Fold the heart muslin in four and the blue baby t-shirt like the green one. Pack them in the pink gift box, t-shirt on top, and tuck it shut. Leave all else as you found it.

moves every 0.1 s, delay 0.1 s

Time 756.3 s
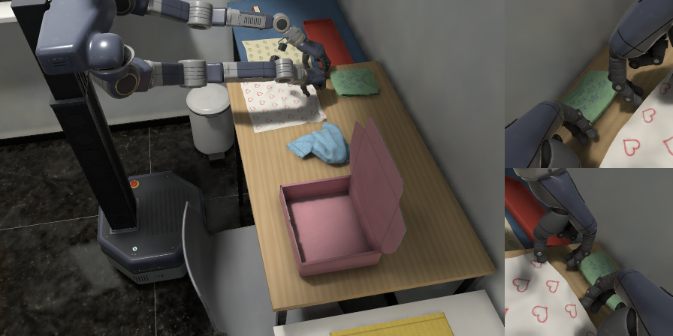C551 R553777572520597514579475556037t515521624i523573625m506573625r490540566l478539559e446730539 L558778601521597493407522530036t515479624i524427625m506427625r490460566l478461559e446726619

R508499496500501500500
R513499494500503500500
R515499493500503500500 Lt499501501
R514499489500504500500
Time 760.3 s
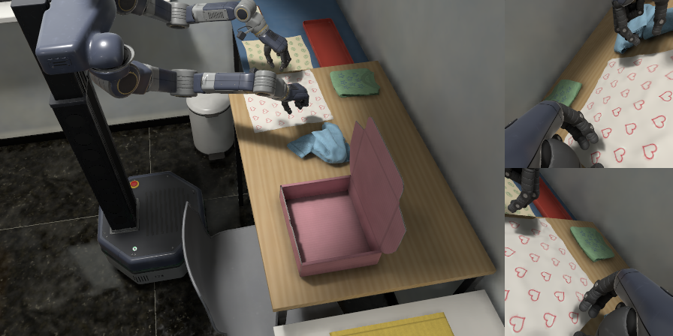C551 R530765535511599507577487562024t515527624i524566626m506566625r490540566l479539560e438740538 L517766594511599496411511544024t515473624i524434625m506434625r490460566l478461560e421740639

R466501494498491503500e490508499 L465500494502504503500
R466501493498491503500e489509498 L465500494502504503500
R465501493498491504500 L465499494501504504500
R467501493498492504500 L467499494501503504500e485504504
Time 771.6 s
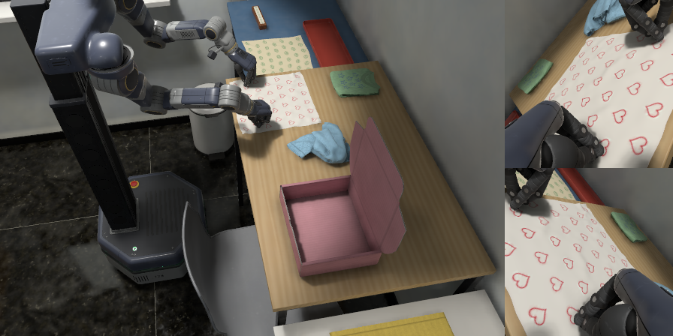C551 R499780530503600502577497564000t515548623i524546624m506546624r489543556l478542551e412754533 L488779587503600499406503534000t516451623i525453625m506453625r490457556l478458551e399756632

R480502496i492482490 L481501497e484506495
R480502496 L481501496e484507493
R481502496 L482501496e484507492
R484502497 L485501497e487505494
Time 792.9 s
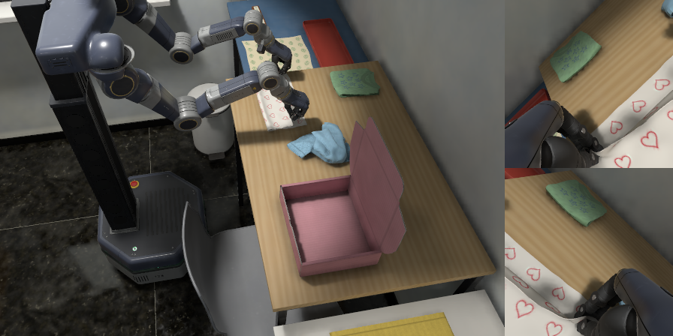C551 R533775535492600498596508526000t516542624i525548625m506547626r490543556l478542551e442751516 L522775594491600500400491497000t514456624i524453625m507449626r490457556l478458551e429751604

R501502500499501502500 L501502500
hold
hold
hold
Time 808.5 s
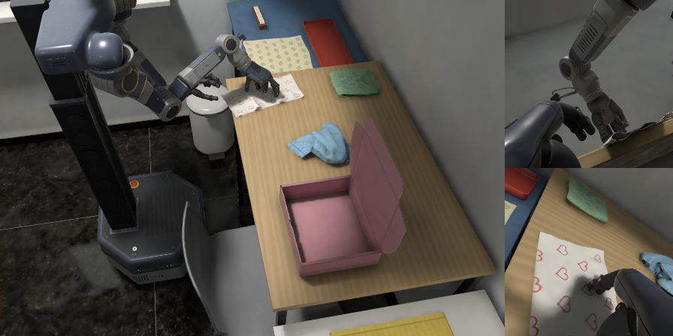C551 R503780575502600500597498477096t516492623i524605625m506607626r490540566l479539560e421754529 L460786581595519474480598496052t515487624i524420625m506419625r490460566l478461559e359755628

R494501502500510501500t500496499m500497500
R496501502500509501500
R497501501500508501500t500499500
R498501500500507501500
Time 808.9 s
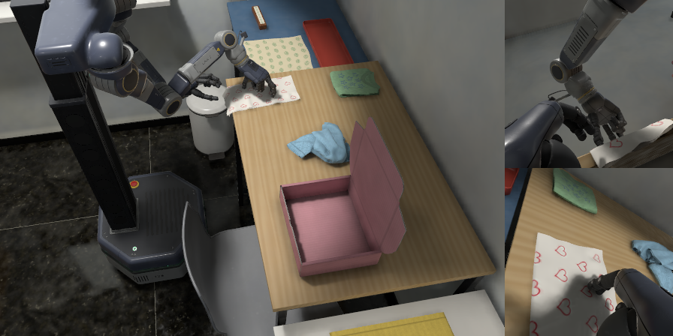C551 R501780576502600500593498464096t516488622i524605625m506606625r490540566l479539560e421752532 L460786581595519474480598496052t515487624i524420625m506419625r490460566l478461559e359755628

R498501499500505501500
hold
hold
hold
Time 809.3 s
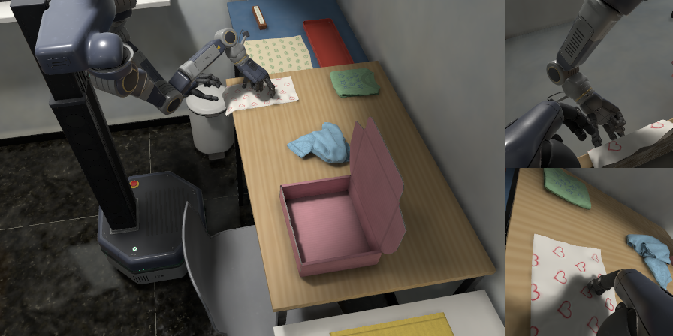C551 R501780576502600499591498458096t516488623i524605625m507606625r490540566l479539560e422751534 L460786581595519474480598496052t515487624i524420625m506419625r490460566l478461559e359755628

hold
hold
hold
hold
hold
hold
Rm499499501
hold
hold
hold
hold
hold
hold
hold
hold
hold
hold
hold
hold
hold
hold
hold
hold
hold
hold
hold
hold
hold
hold
hold
hold
hold
hold
Rm500498500
hold
hold
Rm499499500
hold
hold
hold
hold
hold
Rm500499501
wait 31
Rm499499500
hold
hold
hold
hold
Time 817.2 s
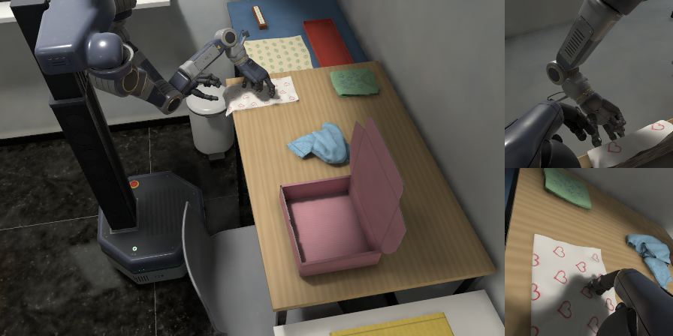C551 R501780576502600499591498458096t516488623i524605625m506606625r490540566l479539560e422751534 L460786581595519474480598496052t515487624i524420625m506419625r490460566l478461559e359755628

Rm500499501
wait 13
Rm500499500
hold
hold
hold
hold
hold
hold
hold
hold
R499490498500498499500t499508502i500496501m500496500
R497479497500497497500t499518502i500488501m500488500
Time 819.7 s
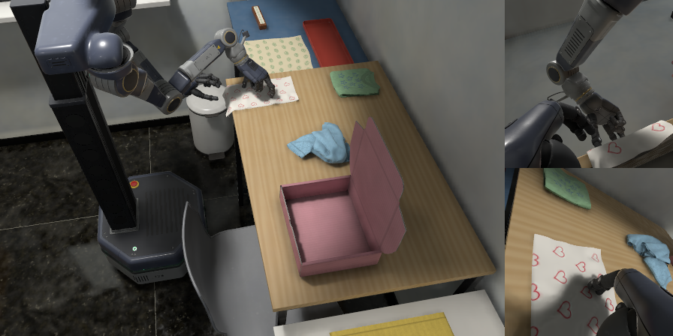C551 R501779576502600499591498458096t516488623i524605625m506606625r490540566l479539560e422751534 L460786581595519474480598496052t515487624i524420625m506419625r490460566l478461559e359755628

R493475494500494493500i500489500m500488500
R489478490501491490500t500512500i500493499m500488500 L499499498
R487484487502490488500t500510500i500492499m500488500
R487488487503490488500t500506500i500489500m500488500 L500500498
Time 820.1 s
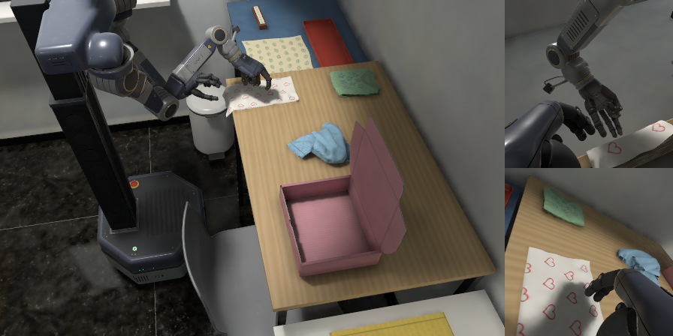C551 R498770573514599501594488468070t515506625i524591626m506591625r490540566l479539560e418755530 L460786581595519474480598496052t515487624i524420625m506419625r490460566l478461559e359755628

R487491486503490488500t500506500i500490500m500495500
R487492487504490488500t500503500i500495500m500495500
R486493487504490488500t501508499i500497499m500496499
R486493487503490488500t502524496i499490499m500487498r500500498l500500498 L500499498
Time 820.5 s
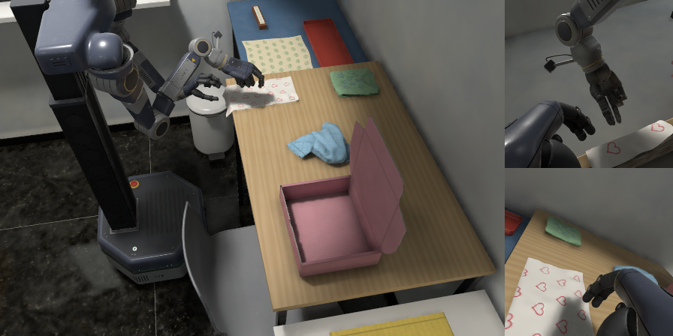C551 R493766568531595510594472481053t515513625i524581625m506582625r490540566l479539560e411763515 L460786581595519474480598496052t515487624i524420625m506419625r490460566l478461559e359755628

R486493487503490488500t500499500i500501500m500499500r500500501l501500500
R487493487503490488500i500503501m500503501r500500501
R486495488503490487500l500500501
R485497489504491487500i500501500 L500500499
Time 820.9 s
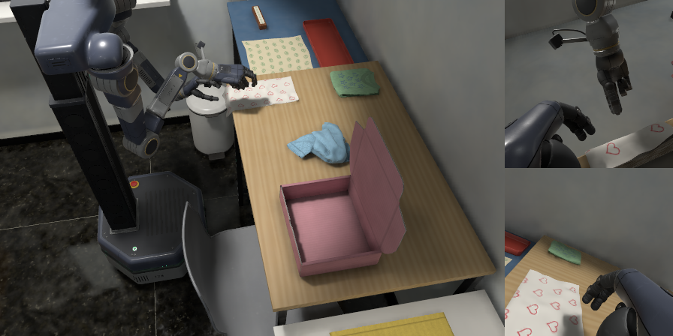C551 R488762563545587520589455494048t515516624i524580626m506579625r490540566l479539560e404767498 L460786581595519474480598496052t515487624i524420625m506419625r490460566l478461559e359755628

R485500489504492487500
R485501490504492487500 L499500498
R484503490504492486500
R483504491504492486500 L500500499
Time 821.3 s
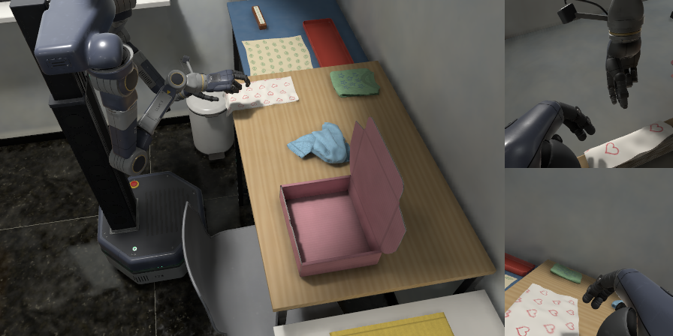C551 R482762559558575532579439501051t515514624i524580625m506580625r490540566l479539560e397766479 L460786580595519474480598496052t515487624i524420625m506419625r490460566l478461559e359755628

R483504491504492487500
R484505492504492487500e494486465
R484506492504492486500 L499500499
R484506491504492486500 L500500499
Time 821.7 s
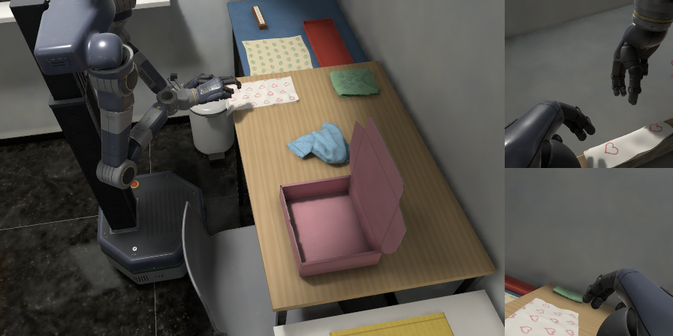C551 R475764556567560544564424506051t515514624i524580625m506580625r490540566l479539560e393761461 L460786580595519474480598496052t515487624i524420625m506419625r490460566l478461559e359755627

R485507491504492486500 L500500499
R486511493504493486500
R488520496503495485500
R490530497503497484500 L500500499
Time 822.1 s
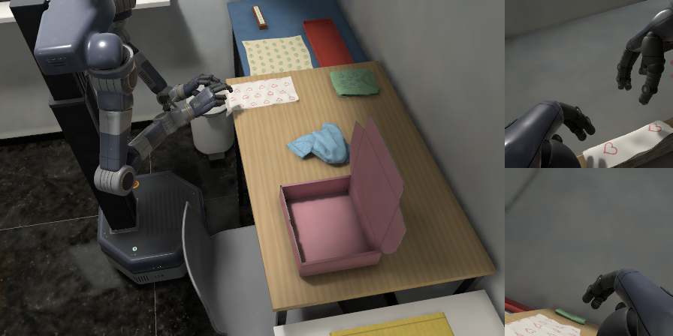C551 R469768552572543554546412508051t515514624i524580625m506580625r490540566l479539560e395755451 L461786580595519474480598496052t515487624i524420625m506419625r490460566l478461559e359755627

R491537499503499484500
R492539500503500485500
R493531501502499489500
R495520501501499493500
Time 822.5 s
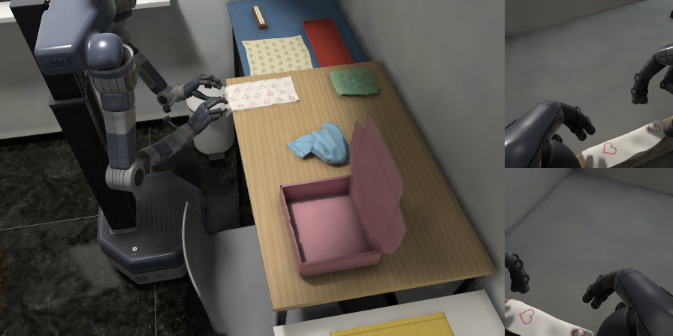C551 R466783552579523557525403504051t515514624i524580625m506580625r490540566l479539560e401759456 L461786580595519474480598496052t515487624i524420625m506419625r490460566l478461559e359755627

R498510500
hold
R500500499500501500500
hold
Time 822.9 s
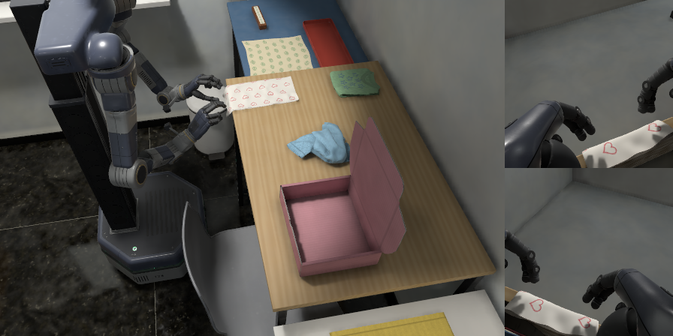C551 R465786552579519558521402503051t515514624i524580625m506580625r490540566l479539560e402761460 L461786580595519474480598496052t515487624i524420625m506419625r490460566l478461559e359755627

hold
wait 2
R507499501 L508499500
R516499502 L516499502
R520500503 L519500503
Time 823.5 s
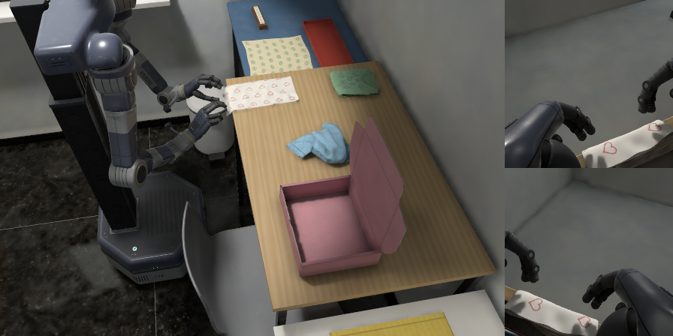C551 R467786552580519557520402503051t515514624i524580625m506580625r490540566l479539560e402761461 L462786580595519474480598496052t515487624i524420625m506419625r490460566l478461559e360756627

R519500503 L519500503
R516498502 L517498502
R514496501 L513496502
R508493501 L507493501
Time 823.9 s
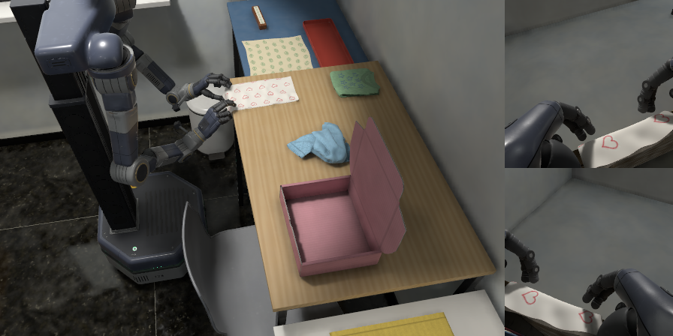C551 R475786554580519557521402503051t515514624i524580625m506580625r490540566l479539560e402763464 L471786581595519474480598496052t515487624i524420625m506419625r490460566l478461559e363758624

R502491500 L502490500e500498506
R496492499 L497492500
R493495499 L493495499
R492495498 L491496499
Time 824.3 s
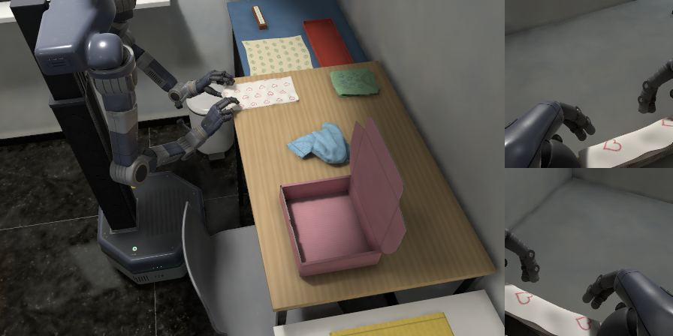C551 R477783554580519557521402503051t515514624i524580625m506580625r490540566l479539560e402763464 L472783582595519474479598496052t515487624i524420625m506419625r490460566l478461559e363758625

R491495498 L492495499
R493493499 L493493499
R495492499 L494492498
R495491499 L495491499
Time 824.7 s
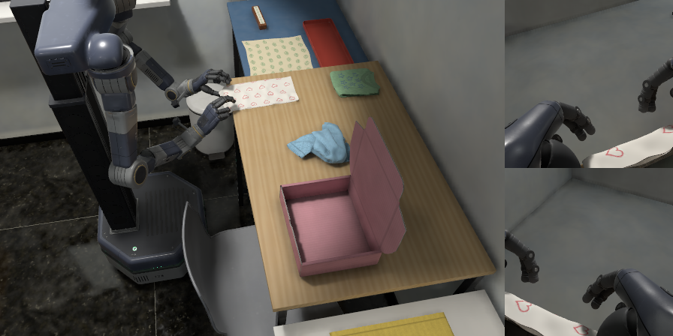C551 R474781554580519557521402503051t515514624i524580625m506580625r490540566l479539560e402762461 L469781581595519474480598496052t515487624i524420625m506419625r490460566l478461559e361756627

R495491499 L496491499
L497494499
R499497500
R499499500 L499499500
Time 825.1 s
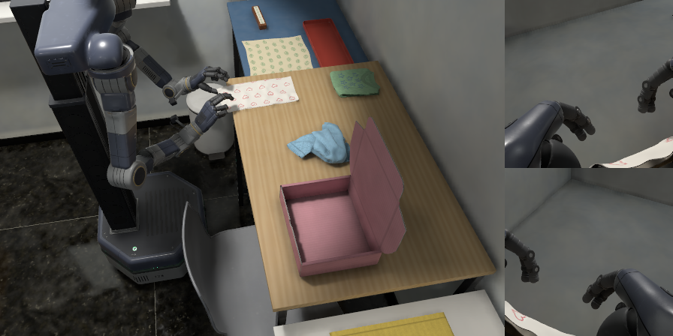C551 R473778553580519557521402503051t515514624i524580625m506580625r490540566l479539560e401761459 L468778581595519474480598496052t515487624i524420625m506419625r490460566l478461559e359755628

hold
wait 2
R499500500t500506500i500495500m500495500 L499500500t500494500i500505500m500505500
R499501500 L499501500
R499501500i500495500m500495500 L499502499t500494500i500505500m500505500
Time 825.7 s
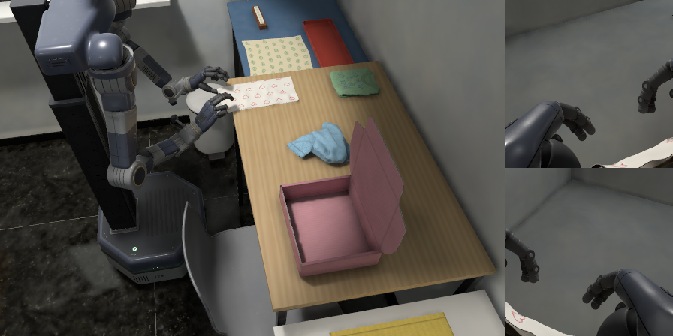C551 R473778553580519557521402503049t515515624i524579625m506579625r490540566l479539560e402761459 L468778581595519474480598496050t515486624i524421625m506420625r490460566l478461559e359755628

R499501500t500504500i500495500m500495500 Lt500496500i500505500m500505500
R498502500t500504500i500495500m500495500 L499501499t500496500m500504500
Rt500504500i500495500m500495500 L498502500i500504500m500505500
R498501500t500504500i500495500m500495500 Lt500496500i500504500m500504500
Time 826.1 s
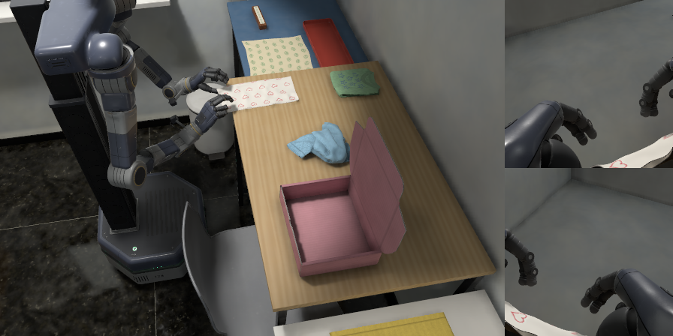C551 R472778554580519557521402503036t515521625i524572625m506572625r490540566l479539560e402761459 L468778581595519474480598496037t515479624i524428625m506427625r490460566l478461559e359755628

R499501499t500504500i500495500m500495500 L499501499t500496500i500504500m500504500
R499502499t500505500i500495500m500495500 L499501499t500496500i500504500m500504500
R499502500t500505500i500495500m500495500 L499501499t500496500i500504500m500504500
R498501500t500505500i500495500m500495500 L499502499t500496500i500504500m500504500
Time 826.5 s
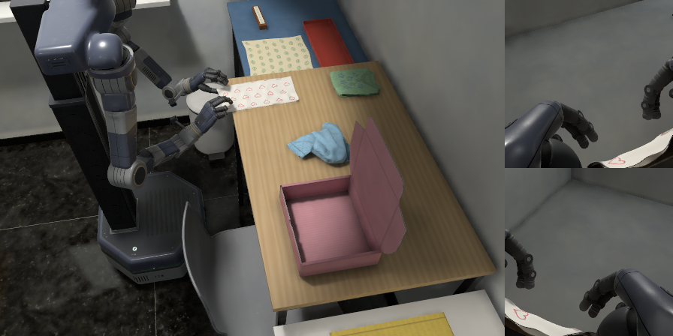C551 R472779553580519557521402503025t515526625i524566625m506566625r490540566l479539560e402761459 L467779581595519474480598496028t515475624i524432625m506432625r490460566l478461559e359755628

R498501500t500505500i500495500m500495500 Lt500496500i500504500m500504500
Rt500505500i500494500m500495500 L498501499t500496500i500504500m500504500
R499501500t500505500i500494500m500495500 L498501500t500496500i500504500m500505500
R499501500t500505500i500494500m500495500 L499502500t500496500i500504500m500505500
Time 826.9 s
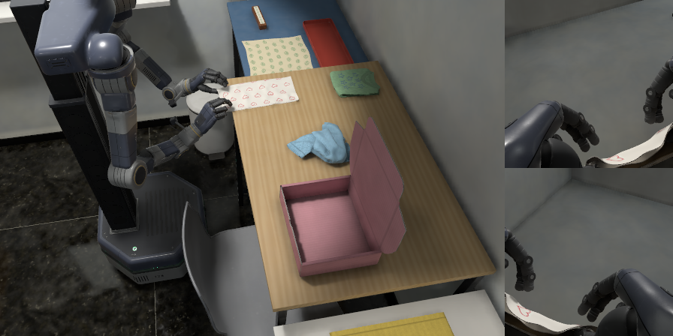C551 R472780554580519557521402503013t515532625i524559626m506560625r490540566l479539560e402761460 L467780580595519474480598496018t515470624i524437625m506437625r490460566l478461559e360756627

R499502500t500505500i500494500m500495500 Lt500496500i500505500m500505500
Rt499505500i500494500m500495500 L499501499t499496500i500505500m500505500
R498501500t499505500i500494499m500495500 L498501499t499496500i500505500m500505500
Rt500506500i500494499m500494500 Lt500495500i500505500m500505500
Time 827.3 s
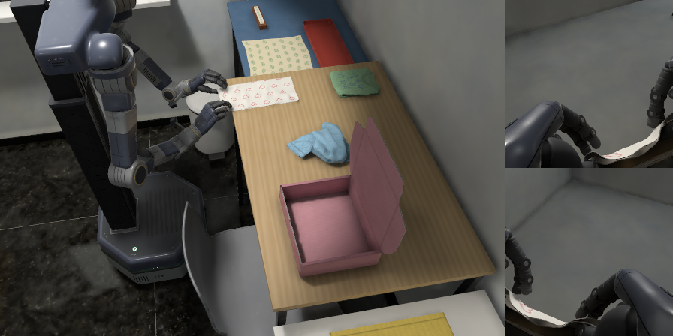C551 R472781554580519557520402503000t515538625i524552626m506553626r490540566l479539560e402761460 L467781581595519474480598496007t515465624i524443625m506444625r490460566l478461559e360756627

Rt500507499m500494499 Lt500495500i500505500m500505500
Lt500495500i500505500m500505500
Rt502521492i497492496m499490494r500500498l500500499 Lt500494500i500506499m500506500
Rt505536483i494485493m497482489r500500497l501500497 Lt500492499i499506498
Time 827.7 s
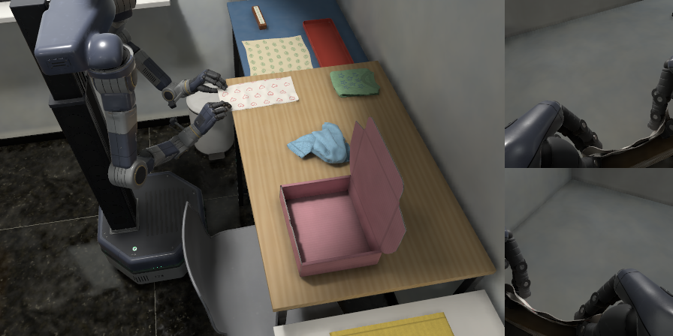C551 R471781554580519557521402503000t514538626i525548625m507551627r490540566l479539560e402761460 L467781580595519474480598496000t515463625i525447626m506448626r490460566l478461559e360756627

Rt507546472i492479489m496477484 Lt501485495i497508497m499507496
Rt507545473r500500497l501501497 Lt503468486i495515494m498516490r500500497l501500498
Rr500500497 Lt506455474i492522489m497522484
Rr500500497l500500498 Lt506453472m497523484r500500497l501500497
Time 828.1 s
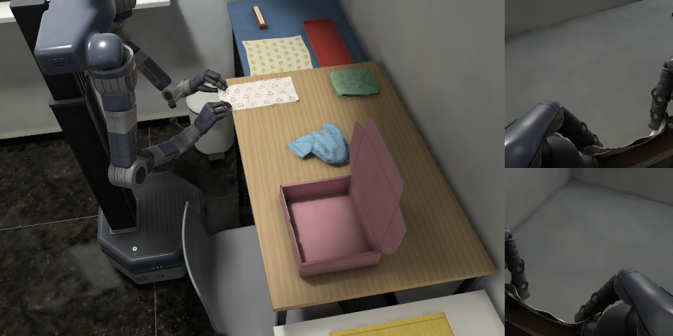C551 R471781554580519557520402503000t514540625i524547625m507552627r490540563l479539557e402761460 L467781580595519474480598496000t515463626i526449626m506449627r490460565l479461559e360756627

Rr500500497l500500498 Lt507455473m497522485r500500497
R500500498l500500498 Lr500500497l501500498
Rr500501497l500501498 Li492521489r500500497l500500498
Rl500501498 Lr500500497l500500498
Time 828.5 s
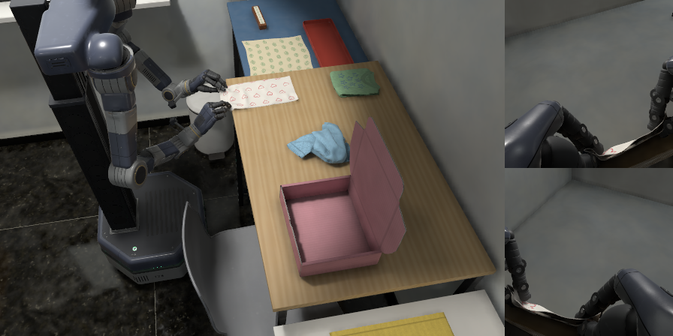C551 R471781554580519557521402503000t514540625i524548625m507551627r491540559l479540554e402761460 L467781580595519474480598496000t514460625i525451625m507450626r490460561l479461556e360756627

Rl500501498 Ll500500498
Rr499501499 Lr500499497l500499498
Rr499501499l500501499 Ll500499498
Lm497521486
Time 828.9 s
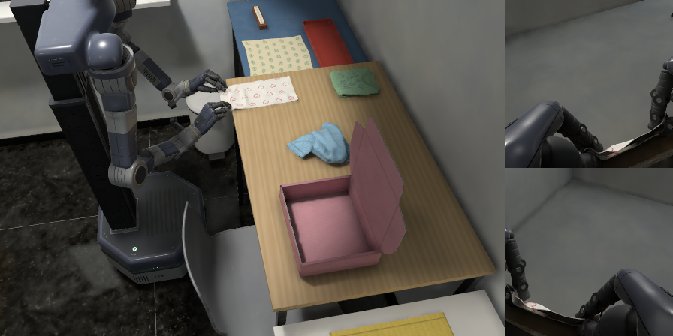C551 R471781554580519557521402503000t514540625i524548625m507551627r490541557l478541552e402761460 L467781580595519474480598496000t514460625i524451625m506451625r490460558l479460553e360756627

Rr500501499 Lr499499499l500499499
Ll500499499
Rr500501499 Lr500498499
hold
hold
Rr500501500
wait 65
R504495499499500503500 L504495502500500503500
